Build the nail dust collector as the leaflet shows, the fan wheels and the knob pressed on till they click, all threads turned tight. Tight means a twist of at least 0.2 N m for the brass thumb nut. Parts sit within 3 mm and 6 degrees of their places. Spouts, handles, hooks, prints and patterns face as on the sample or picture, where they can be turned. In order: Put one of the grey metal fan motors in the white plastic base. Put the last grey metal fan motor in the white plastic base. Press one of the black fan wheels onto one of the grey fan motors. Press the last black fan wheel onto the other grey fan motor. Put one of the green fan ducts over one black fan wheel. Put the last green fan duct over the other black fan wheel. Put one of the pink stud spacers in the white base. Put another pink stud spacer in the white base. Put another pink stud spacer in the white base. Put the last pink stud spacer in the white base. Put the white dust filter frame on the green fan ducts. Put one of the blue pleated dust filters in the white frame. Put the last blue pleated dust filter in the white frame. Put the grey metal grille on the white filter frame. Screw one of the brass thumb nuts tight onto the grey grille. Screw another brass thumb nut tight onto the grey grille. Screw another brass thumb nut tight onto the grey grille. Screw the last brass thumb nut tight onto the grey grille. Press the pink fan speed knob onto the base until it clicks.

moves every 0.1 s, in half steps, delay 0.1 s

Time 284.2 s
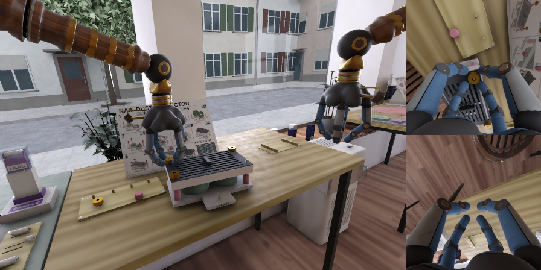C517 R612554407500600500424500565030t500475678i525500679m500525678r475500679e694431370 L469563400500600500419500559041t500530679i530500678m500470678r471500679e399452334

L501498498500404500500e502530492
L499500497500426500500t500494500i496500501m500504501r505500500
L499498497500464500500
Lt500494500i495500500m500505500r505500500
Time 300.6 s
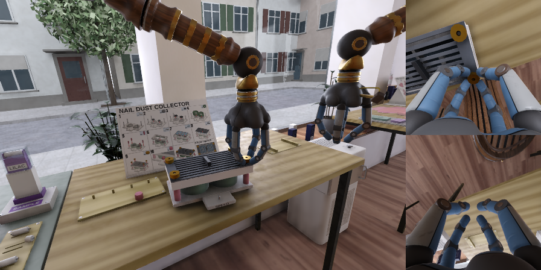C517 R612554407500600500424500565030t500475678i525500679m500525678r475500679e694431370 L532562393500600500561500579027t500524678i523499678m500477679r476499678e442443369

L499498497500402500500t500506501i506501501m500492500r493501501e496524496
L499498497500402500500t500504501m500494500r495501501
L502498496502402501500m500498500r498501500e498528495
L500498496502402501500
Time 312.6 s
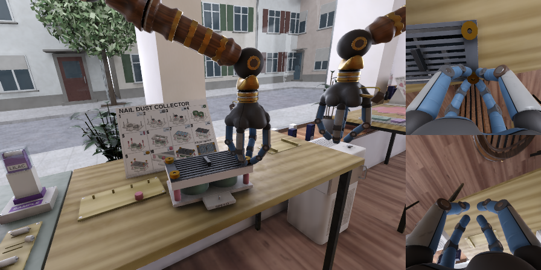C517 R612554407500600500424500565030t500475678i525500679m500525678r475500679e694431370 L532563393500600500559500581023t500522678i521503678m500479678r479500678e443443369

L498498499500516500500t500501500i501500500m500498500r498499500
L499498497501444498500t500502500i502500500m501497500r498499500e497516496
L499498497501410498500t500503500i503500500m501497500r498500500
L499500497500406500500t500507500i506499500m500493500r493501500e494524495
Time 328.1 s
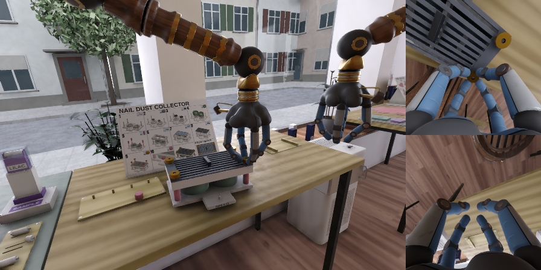C517 R612554407500600500424500565030t500475678i525500679m500525678r475500679e694431370 L532562393500600500488500599025t500523677i523500677m500478677r479500676e441447368

L436466486503488499500t500511501i513500501m500487501r486500501e444472474
L411484481503484499500t500504500i505500500m500495500r495500500e427476462
L397496478501484498500e418484450
L394498479500484500500e418484446
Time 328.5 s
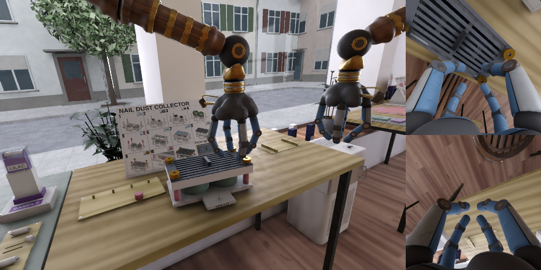C517 R612554407500600500424500565030t500475678i525500679m500525678r475500679e694431370 L522555392500600502481498598058t500539679i539501679m500461679r461500679e428441362

L394498479500484500500e422488441
L395498482500484500500e426486439
L393498481500484500500e426484432
L395498477501484498500e431484428
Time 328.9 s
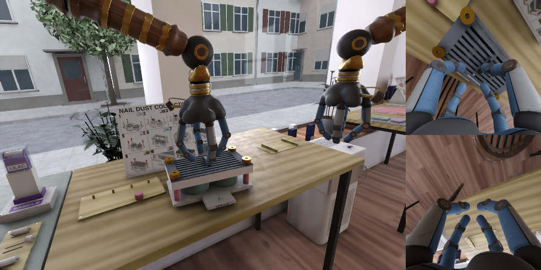C517 R612554407500600500424500565030t500475678i525500679m500525678r475500679e694431370 L499555388501600503469498595057t500538679i538501679m500461679r462500679e410437348

L394498479503484499500e439480430
L394504479502484501500
L396512480500484500500
L398520481502484501500
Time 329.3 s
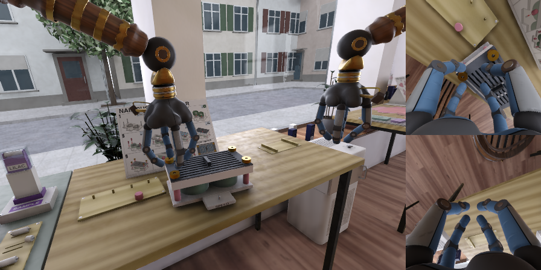C517 R612554407500600500424500565030t500475678i525500679m500525678r475500679e694431370 L473555383501600504456497590057t500538679i538501679m500461679r462500679e395434332

L401532480502484501500e460506433
L402538481503484499500e468508439
L422548486503486499500e477522453
L448560488502486501500
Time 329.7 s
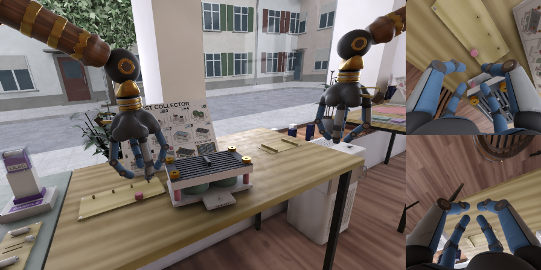C517 R612554407500600500424500565030t500475678i525500679m500525678r475500679e694431370 L451562380502600505446496584057t500538679i538501679m500462679r462500679e386435316

L475556492502490501500
L490540497
L498520499500498500500
L502506496
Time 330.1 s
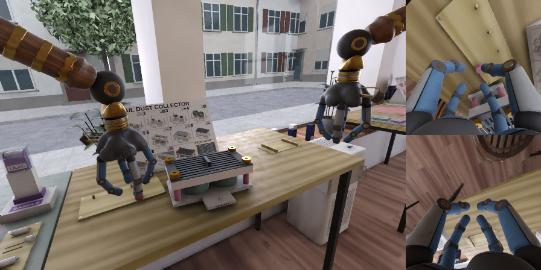C517 R612554407500600500424500565030t500475678i525500679m500525678r475500679e694431370 L443573379501600506440496580057t500538679i538501679m500462679r462500679e384443312

hold
hold
L499502497
L499512497
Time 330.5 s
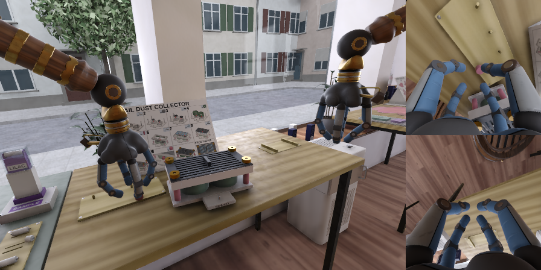C517 R612554407500600500424500565030t500475678i525500679m500525678r475500679e694431370 L444574378502600506439496579057t500538679i538501679m500462679r462500679e384443312

L501524498
L501534498
L501538498501500503500t500497500i497499500m500503500r503500500
L499530497t500492500i492499500m500509500r508500500
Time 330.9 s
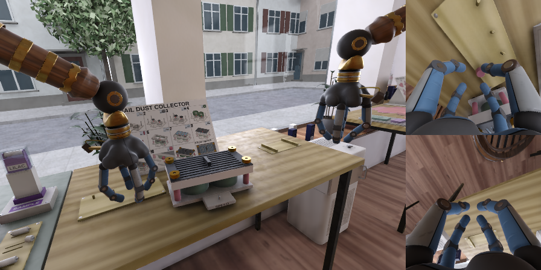C517 R612554407500600500424500565030t500475678i525500679m500525678r475500679e694431370 L444579378502600506439496579057t500538679i538501679m500462679r462500679e385447313

L499520497t500488500i488500500m500513500r512500500
L499510497t500499499i498500499m500503499r502500499
Lt500496498i493500497m500507497r507500497
Lt500494497i491500495m500509495r510501495
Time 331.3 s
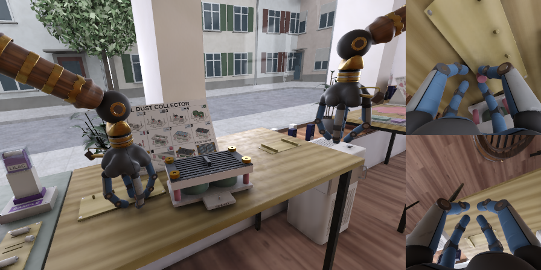C517 R612554407500600500424500565030t500475678i525500679m500525678r475500679e694431370 L444584379500600506439495579038t500529679i530500679m500471679r470499679e386451313

Lt500491497i489500495m500511495r512501495
Li492500497r509502497
Lm500503499r507504497
Lr506506498
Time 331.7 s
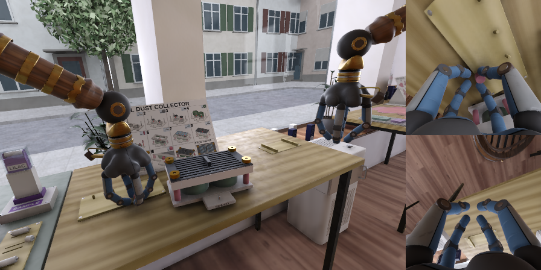C517 R612554407500600500424500565030t500475678i525500679m500525678r475500679e694431370 L443584379500600506439495579027t500527677i520500674m500481674r475496676e386451313

hold
L499496497
L499488497
L501476498501498498500r507507497
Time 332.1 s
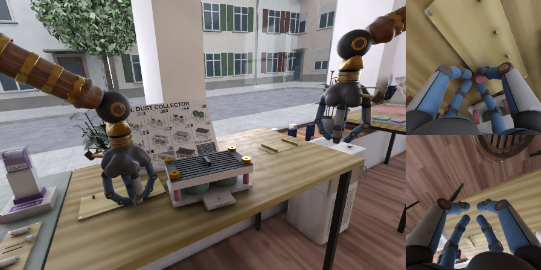C517 R612554407500600500424500565030t500475678i525500679m500525678r475500679e694431370 L444584379500600506439495579026t500527677i519500673m500481674r475496677e386451313

L502456496505492498500e490470488
L504438491509486500500e485466477
L521426481512484499500
L543424468512482499500
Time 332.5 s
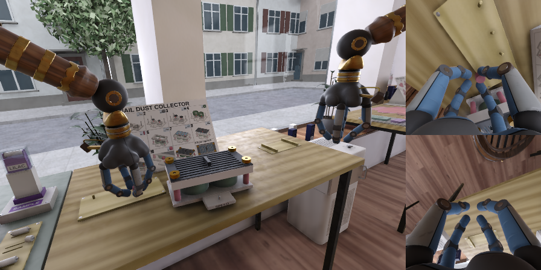C517 R612554407500600500424500565030t500475678i525500679m500525678r475500679e694431370 L444575378500600510435493576026t500527677i519500673m500481674r475497677e384445310

L560430456512480499500
L571442451513480500500
L581454449513480502500t500494497r507508497
L588466452513480502500
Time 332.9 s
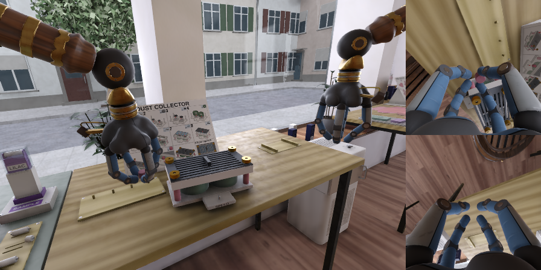C517 R612554407500600500424500565030t500475678i525500679m500525678r475500679e694431370 L456560370498598519425486564026t500527677i519500673m500481674r475497677e381444303

L596488460513480502500
L600506469513480502500
L602522479510482503500
L602532488510484503500
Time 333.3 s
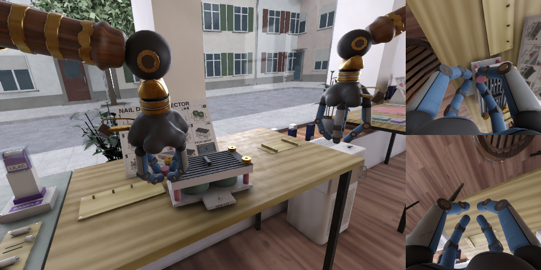C517 R612554407500600500424500565030t500475678i525500679m500525678r475500679e694431370 L476556363493596528416479550026t500527677i519500673m500481674r474498677e386460309

L601534499506490501500
L600532505502496501500
L593532510502498501500
L583532512
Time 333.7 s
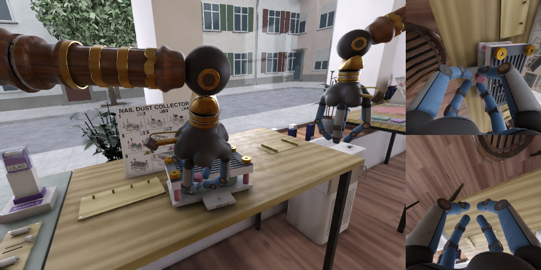C517 R612554407500600500424500565030t500475678i525500679m500525678r475500679e694431370 L498563363489594531413476542026t500527677i519500673m500481674r474498677e404481325

L552532512
L518532513
L496524516
L491514518
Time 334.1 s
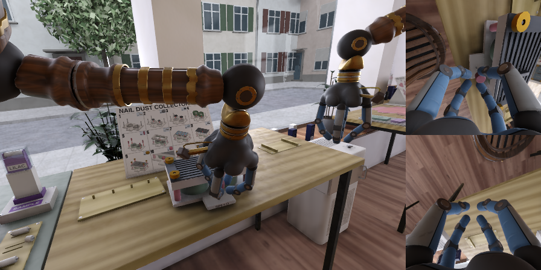C517 R612554407500600500424500565030t500475678i525500679m500525678r475500679e694431370 L510571366489594532413475542026t500527677i518500673m500481674r474498677e415490332

L494504513
hold
hold
hold
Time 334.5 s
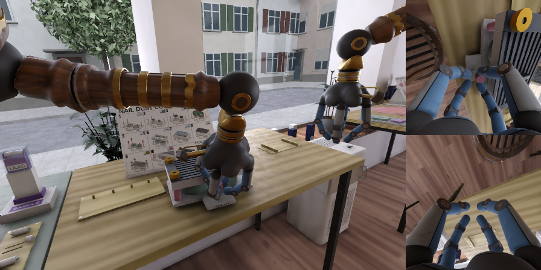C517 R612554407500600500424500565030t500475678i525500679m500525678r475500679e694431370 L509573369489594532412476542026t500527677i518500673m500481674r474498677e415489332

L501518494
L500534491
L499532493
L499524497
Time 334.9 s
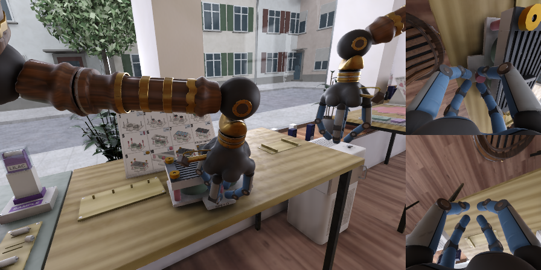C517 R612554407500600500424500565030t500475678i525500679m500525678r475500679e694431370 L509577368489594532413476542026t500527677i518500673m500481674r474498677e416491331

L501520498
L498516499
L498508499
hold
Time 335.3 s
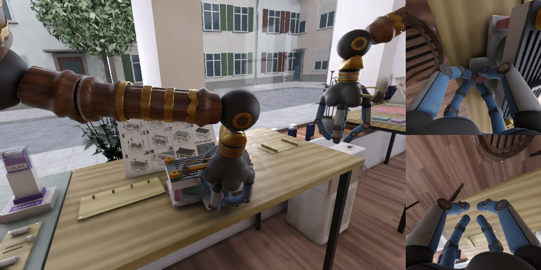C517 R612554407500600500424500565030t500475678i525500679m500525678r475500679e694431370 L509582369489594532413476542026t500527677i518500673m500481674r474497677e416492330

hold
Lt500497499r503504499
Lt500499500r501500500
Lt500501500i501500500m500499500r499500500
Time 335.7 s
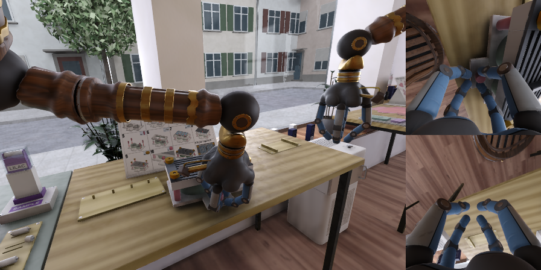C517 R612554407500600500424500565030t500475678i525500679m500525678r475500679e694431370 L509582369489594532413476542027t500527678i518500673m500481674r474497678e416492330

Lt500502499i502500500m500498500r498500499
Lt500502499i503500500m500497500r498501499
Lt500503500i504500501m500496501r497501500
Li503500500m500497500
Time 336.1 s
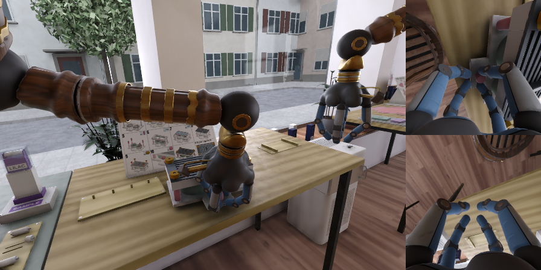C517 R612554407500600500424500565030t500475678i525500679m500525678r475500679e694431370 L509582369489594532413476542031t500530677i521500673m500479674r472497677e416492330

Li504500501m500495501
Lt500501501i507500503m500493503r497502501
Lt500502501i508500504m500492504r497502501
Li508500504m500493503r497502501
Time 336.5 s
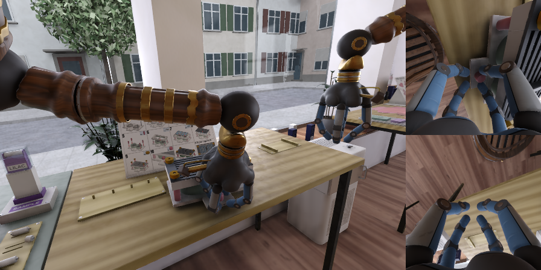C517 R612554407500600500424500565030t500475678i525500679m500525678r475500679e694431370 L509582369489594532413476542040t500532678i526500676m500473676r469498678e416492330

hold
Li503500501m500497501
L499498497
L499494497
L499490497i501500500
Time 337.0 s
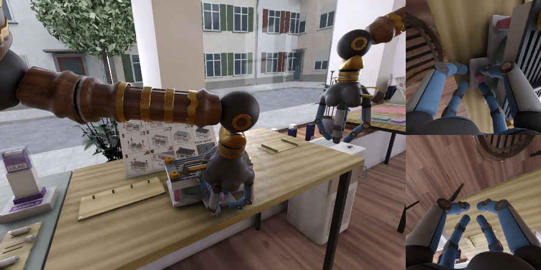C517 R612554407500600500424500565030t500475678i525500679m500525678r475500679e694431370 L509582369489594532413476542047t500533679i533500678m500467678r467500678e416492330

L499490497
L499490497
L498488499
L499488497506500501500
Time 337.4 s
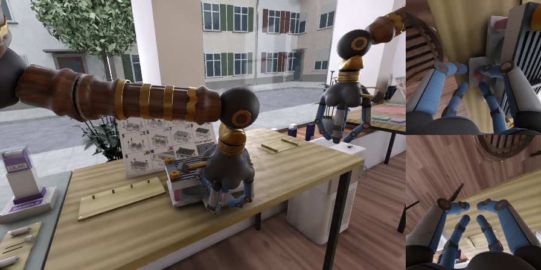C517 R612554407500600500424500565030t500475678i525500679m500525678r475500679e694431370 L509580369489594532412476542047t500533679i534500678m500467679r467500678e416492331

L500488496517500506500
L501486494525500508500t500495500i496500500m500504500r504500500
L503486495529500510500
L500486496523500507500i496500500m500504500
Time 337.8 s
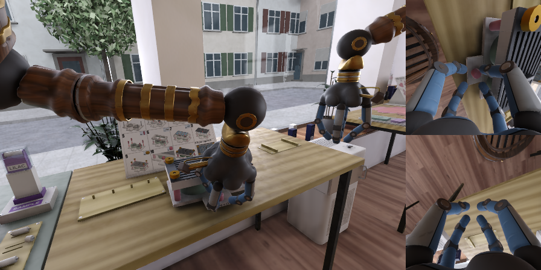C517 R612554407500600500424500565030t500475678i525500679m500525678r475500679e694431370 L509577369486590542413469539045t500533679i533500679m500467679r467500678e417492331

L500488496513500504500t500495500i496500500m500505500r504500500
L499490497i496500500r504500500
L499496497502500501500t500496500i496500500m500505500r504500500
Lt500495500i495500500m500505500r504500500
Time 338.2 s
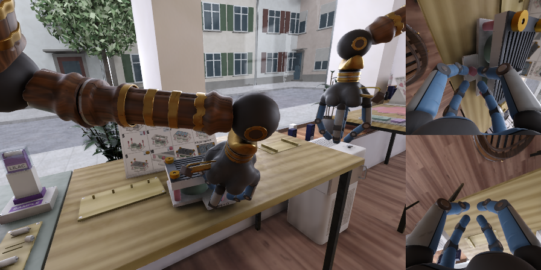C517 R612554407500600500424500565030t500475678i525500679m500525678r475500679e694431370 L509574369483584552415461535033t500526679i528500679m500473679r472500679e419493332

Li495500500m500505500r504500500
Lt500495500i495500500m500505500r504500500
Lt500495500i495500500m500505500r504500500
Lt500495500i495500500m500505500r505500500
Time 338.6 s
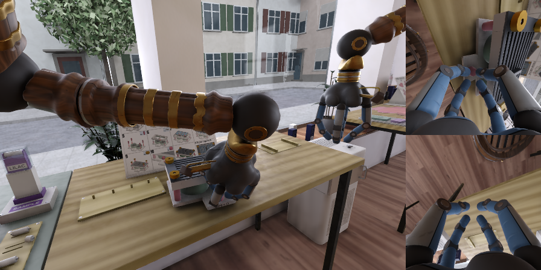C517 R612554407500600500424500565030t500475678i525500679m500525678r475500679e694431370 L509574369483584552415461535023t500521679i523500679m500478679r477500679e419493332

L497498501t500495500i495500500m500505500r505500500
L498498504t500495500i495500500m500506500r505500500
L497500505t500495500i495500500m500506500r505500500
L496500507t500495500i494500500m500506500r505500500
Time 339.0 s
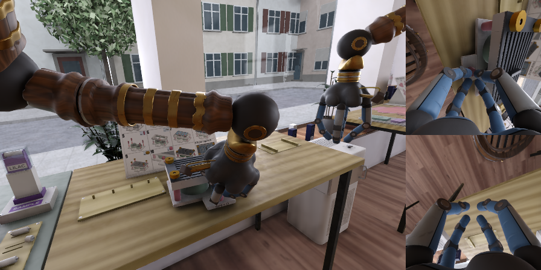C517 R612554407500600500424500565030t500475678i525500679m500525678r475500679e694431370 L509574369483584552415461535011t500514679i517500679m500484679r482500679e419493333

L495498511t500495500i494500500m500506500r505500500
L495498511t500495500i494500500m500506500r506500500
L496500509i492500499m500506499r506500500
L497500505t500496499r508500499
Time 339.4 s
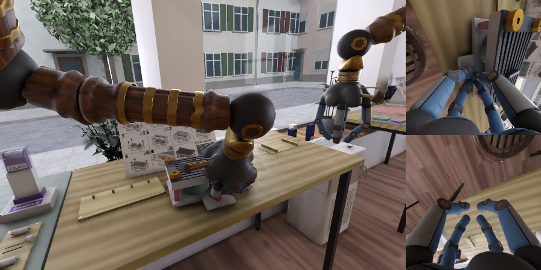C517 R612554407500600500424500565030t500475678i525500679m500525678r475500679e694431370 L508574372483584552415461535002t500510680i513500681m500489681r486500680e419492333

L498498504t500494497i492500496m500508496r507500496
L499500502i491500495r508500496
L500506500r507500496
L499510497t500494497i490500495m500509495r508500496
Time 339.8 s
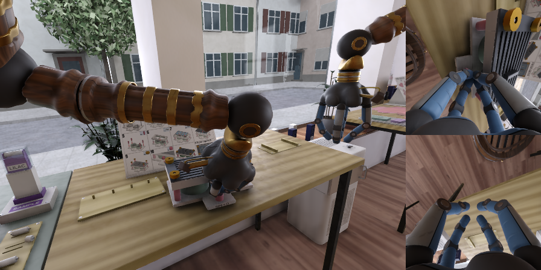C517 R612554407500600500424500565030t500475678i525500679m500525678r475500679e694431370 L508574374483584552415461535000t500509681i512500681m500490681r487500681e418492333

L499512497
L499516497i492499496
L499520497r508500496
L498522499t500494496
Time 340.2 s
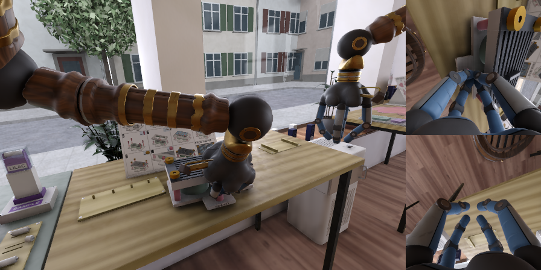C517 R612554407500600500424500565030t500475678i525500679m500525678r475500679e694431370 L508576373483584552415461535000t500510681i511501681m499491680r487500681e419492333

L497526501i494497496r508500495
L497528501i494496496
Lt500493496i495495497m503505497
Li496494498
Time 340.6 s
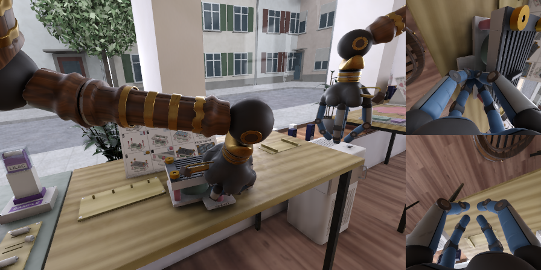C517 R612554407500600500424500565030t500475678i525500679m500525678r475500679e694431370 L508577373483583553415461535000t500512681i510504679m498493679r487503681e419493333

Lt500493496i496493498r508498496
hold
L496518503t500494496i497492499r508499496
L496506503i497492499m504503498r507499496
L498494499i498492499
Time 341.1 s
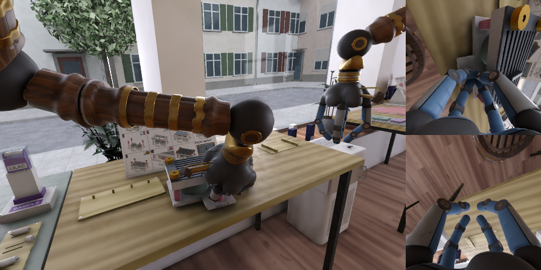C517 R612554407500600500424500565030t500475678i525500679m500525678r475500679e694431371 L508577373483583552415461535000t500512680i511503678m499493679r487503681e419493333

L498480495t500495497i497493498m503504497
L503464486495500497500
L508448475481500493500
L508440470471500490500t500497498i496496497m501506497
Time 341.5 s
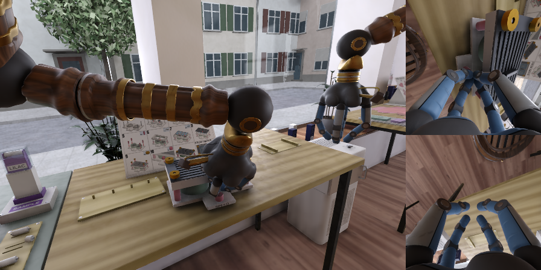C517 R612554407500600500424500565030t500475678i525500679m500525678r475500679e694431370 L508571372484586549414464536001t500511679i513499679m500490679r488501680e418492333

L504432479465500489500
L499428488461500488500
L492428494460500487500r505501497
L482430496461500488500t500499498i498497498m501503497r503500497
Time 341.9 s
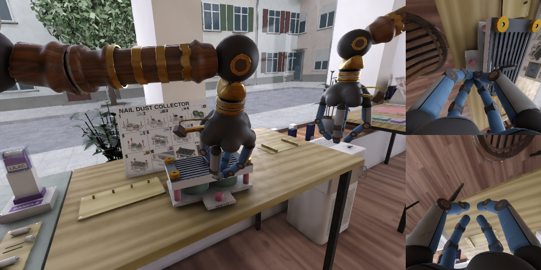C517 R612554407500600500424500565030t500475678i525500679m500525678r475500679e694431370 L509557367492597525412482544001t500511679i514499679m500490679r487501680e413486332

L471434495463500488500t500511500i509498500m501491499r493500499
L468442493471500490500t500525502i522498501m500477500r480500500
L474454494485500495500t500527500i527498500m500473500r476500500
L482470496494500499500t500518500i519500501
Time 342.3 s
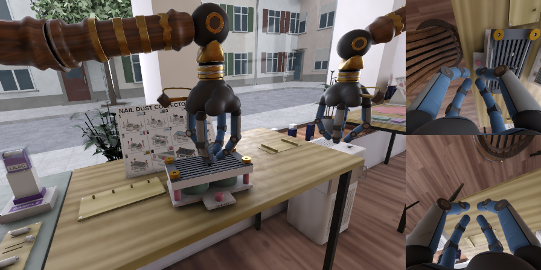C517 R612554407500600500424500565030t500475678i525500679m500525678r475500679e694431370 L504544366500600502411499546030t500528680i526497679m501478678r477501679e407480330

Lt500506499i509501500m500490500r491500500
Li501502500
L499500497t500498500i499501500
Lt500498500i498501500m500501500r501499500
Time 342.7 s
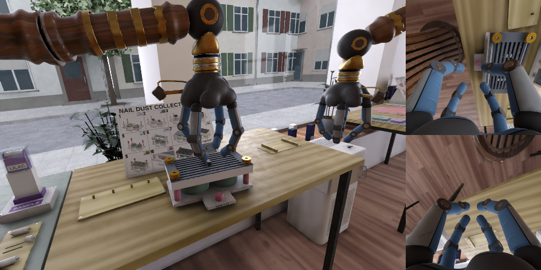C517 R612554407500600500424500565030t500475678i525500679m500525678r475500679e694431370 L503541365500600500411500546055t500539679i539498679m500463678r464501679e405478329

Lt500498500i498501500
Li498501500
Lt500499500
Li499501500
